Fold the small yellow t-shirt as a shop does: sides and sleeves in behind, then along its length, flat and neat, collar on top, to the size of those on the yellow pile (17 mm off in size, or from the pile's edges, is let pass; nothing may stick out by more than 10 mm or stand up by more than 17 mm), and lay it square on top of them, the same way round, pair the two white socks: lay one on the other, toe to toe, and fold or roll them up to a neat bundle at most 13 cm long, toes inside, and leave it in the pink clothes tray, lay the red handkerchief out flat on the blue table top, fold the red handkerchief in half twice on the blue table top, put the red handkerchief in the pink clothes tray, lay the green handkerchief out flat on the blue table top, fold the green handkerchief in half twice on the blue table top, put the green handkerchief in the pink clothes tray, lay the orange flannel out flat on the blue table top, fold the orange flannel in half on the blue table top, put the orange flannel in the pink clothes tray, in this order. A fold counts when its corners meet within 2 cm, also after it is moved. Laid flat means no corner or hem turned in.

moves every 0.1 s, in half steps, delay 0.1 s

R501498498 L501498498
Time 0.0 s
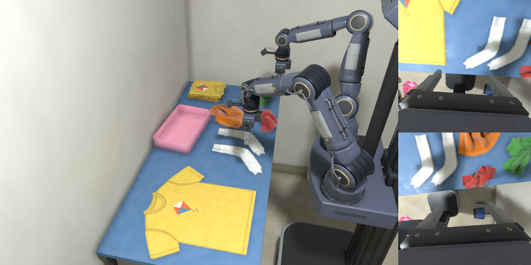C538 R593722626500600500526500596110e660636594 L549740548500600500526500596110e587644490

B502503499
B509510497
B518519494
B527529491
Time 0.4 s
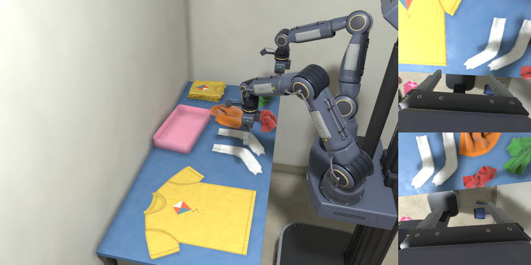C538 R590722624500600500527500596110e656636591 L545740546500600500527500596110e582645488

B534537489
B539542487
B542546486
B544548485
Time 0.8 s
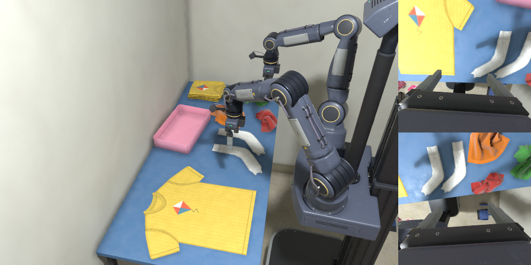C538 R574722613500600500531500595110e639636578 L526740538500600500531500595110e561645478

R501498496 L501500496 B543546486
B541544487
B536539488
B529531490
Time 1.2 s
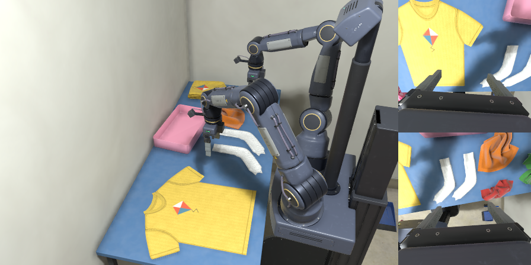C538 R556722603501600500534500594110e620636566 L505741529500600500534500594110e538644468

B521523493
B512514496
hold
hold
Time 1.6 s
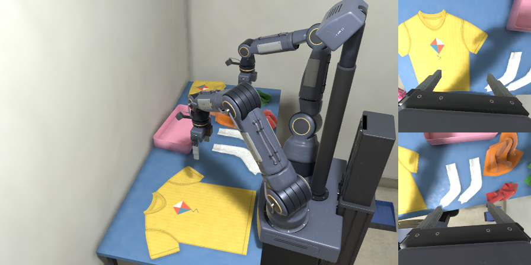C538 R550722599500600500536500593110e613636561 L498740526500600500536500593110e530644465

hold
hold
hold
hold
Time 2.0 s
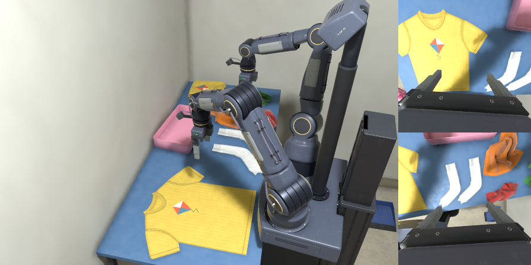C538 R550722600500600500536500593110e613636561 L498740527500600500536500593110e530645465

hold
hold
R501490498e497492501 L501490498e500492500
R501474498e497476501 L501476498e500478500
R501460496e500462500 L501460498e500462500
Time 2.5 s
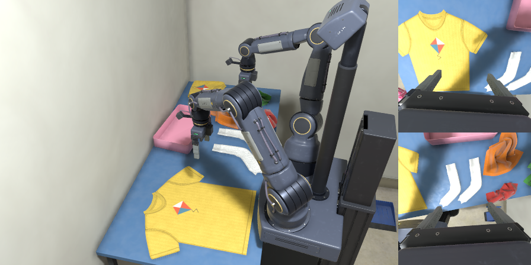C538 R550719600500600500536500593110e613634561 L498738527500600500536500593110e530642465

R501456496e500456500 L501456496e500458500
R503462499e497460501 L501462496e497462501
R501474498e497472501 L501474498e497474501
hold
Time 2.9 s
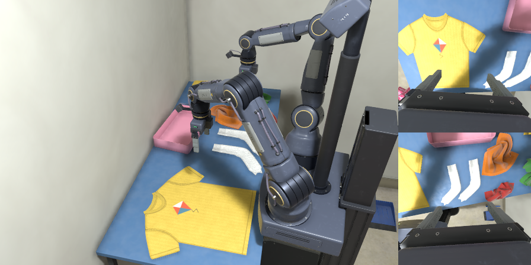C538 R550712600500600500536500593110e613626561 L498730527500600500536500593110e530634465

hold
hold
hold
hold
R491506489500494500500 L495504490500494500500
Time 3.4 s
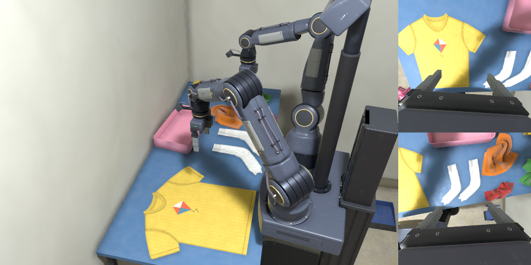C538 R550712600500600500536500593110e613626561 L498730527500600500536500593110e530635465

R477516480500488500494 L487512483500488500494
R460526468500478500500 L475520473500478500500
R448534459500472500488 L470526464500472500488
R439542454500468500500 L463530458500468500500
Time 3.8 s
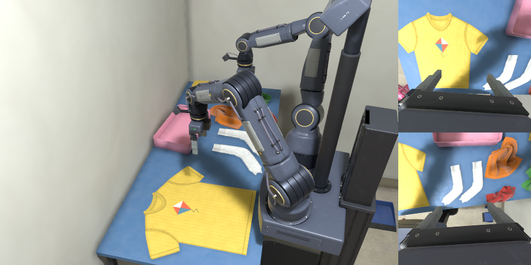C538 R544716595500600499525500597110e607627564 L494734523500600500525500597110e528635465

R434544450502466501484 L462532457500466500483
R435544449501464503500 L460532457502464501500
R433546448499464502495e434518526 L460532455502464501495
R434546450500464500500 L460532455500464500500
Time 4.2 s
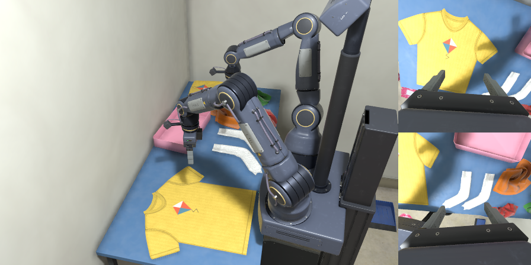C538 R530726585500600500499500600088e594629569 L486741514500600500499500600088e525637463

R432546450500464500494 L462532457500464500495
R431546447499464502500 L460532457499464502500
R433546448499464502495 L460532457500464500495
R436544451499464502500 L462532457500464500500
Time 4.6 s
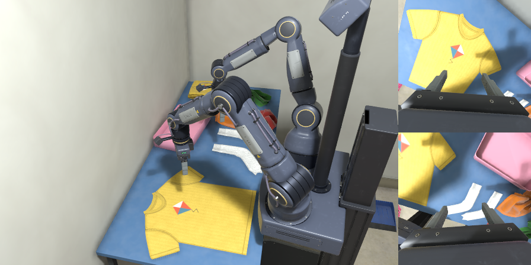C538 R514738574501600500470500595077e578635572 L476749504500600500470500595078e520640464

R432546450500464500495 L460534455500464500494
R434546450502464501500 L460532457499464502500
R434546450501464503495 L460532457500464500495
R433546448499464502500 L460532457500464500500
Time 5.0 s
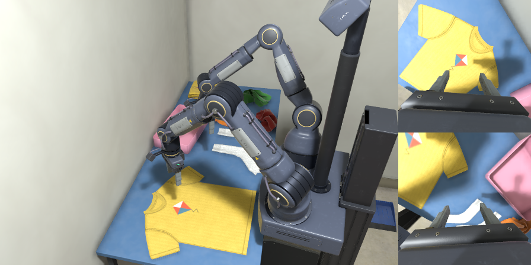C538 R501747565501600500448500586067e562643572 L468755497500600500448500586067e515644464

R432546450500464500495 L460534457500464500495
R434546450500464500500 L460532457499464502500
R436546451499466502494 L461532459499466502495
R436546451499466502500 L463532460500466500500
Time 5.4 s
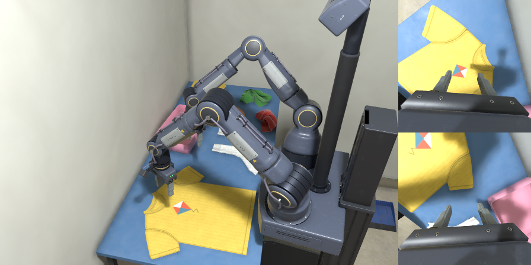C538 R484758553501600500425501567056e547654569 L458763487500600500425500566057e509650463

R434546450499464502495 L462532457500464500494
R432546450499464502500 L460532457502464501500
R434546452501464503496 L461532459501464503496
R438544454501466503500 L463530460499466502500
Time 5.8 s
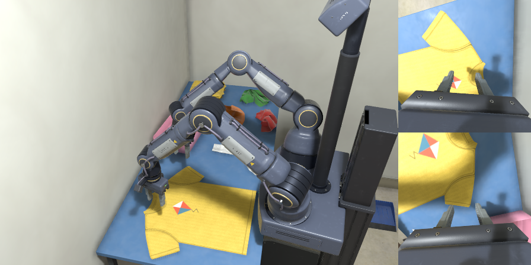C538 R471767544501600500412501547047e534668562 L450770479500600501412500547047e503657462

R446538459500470500500 L467526466500470500500
R458528469500476500500 L476520471500478500500
R470520477499484502500 L484514480500484500500
R485510489499492502500 L492506491
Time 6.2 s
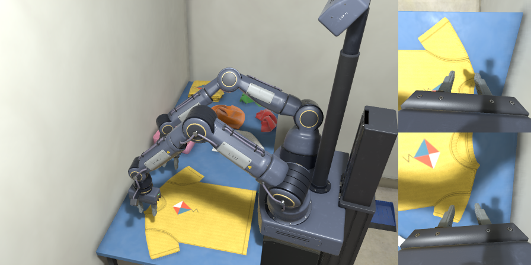C538 R460775536501600500404501528047e526680556 L443775472500600500404500529047e499662461

R497502497499498502497 L499500497499496502497
L502498501499500502497
R504498501500500500500 L502498501500500500500
hold
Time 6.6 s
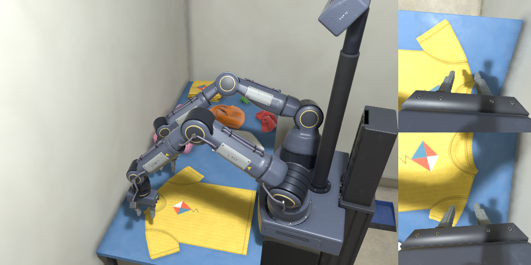C538 R459776535500600500404500526044e526681555 L443776471500600500404500526044e498662461

hold
hold
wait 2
R504496499 L504496501
hold
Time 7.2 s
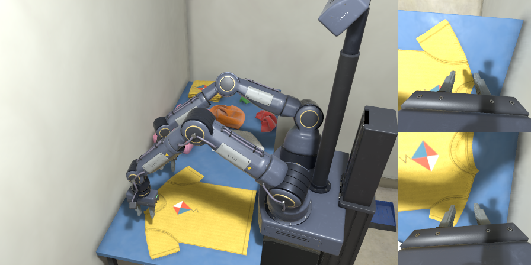C538 R459776535500600500404500526044e526681555 L443776471500600500404500526044e498662461

hold
hold
R502506501 L503506499
R502514501 L503514499
R500526500 L501526498
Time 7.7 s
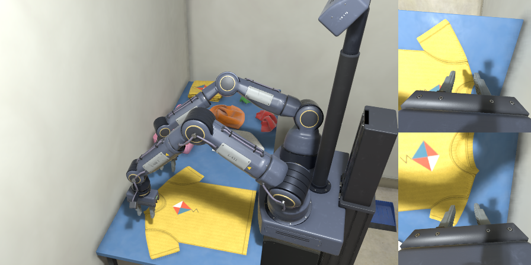C538 R459777535500600500404500526044e526681555 L443777471500600500404500526044e498663461

R499534497 L499534497
R499540497 L499540497
R499542497 L501542498
R500542500 L499540497
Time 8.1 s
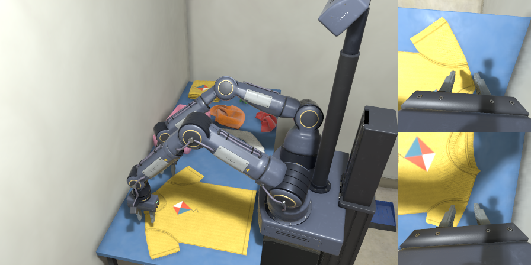C538 R459784534500600500404501526044e524687554 L442785471500600500404500526044e495669462

R500536500 L499536496
R500528500 L501528498
R501520498 L501518498
L502508501
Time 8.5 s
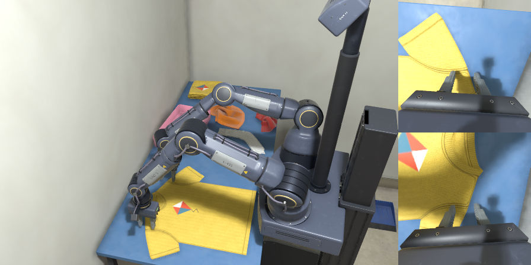C538 R458792534500600500404500526044e523692553 L442792470500600500404500526044e493674462

L502502501
R502498501
hold
hold
R502500501 L502500501
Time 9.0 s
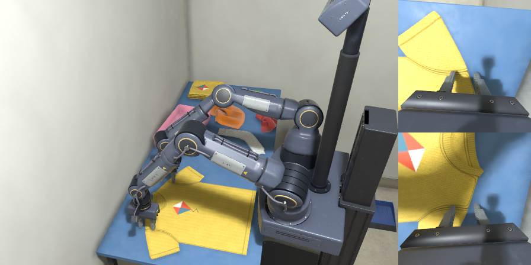C538 R458793534500600500404500526044e523693553 L442793470500600500404500526044e492675462

R504504501 L502502501
R504506501 L503504499
R502506501 L503504499
R502504501 L502504501
